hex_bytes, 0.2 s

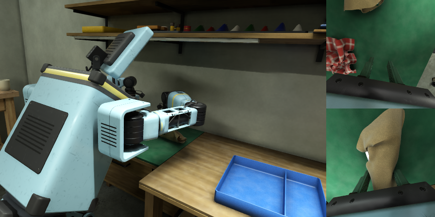R 47 467 1184, 0 100 0, 62 0 78, 58. L -184 403 1274, 4 100 -4, -60 0 -80, 39. Base. Camera 513, 1 27 96, 100 -5 0

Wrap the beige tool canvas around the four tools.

8008008008008008008E4800800800800800800A59800800800
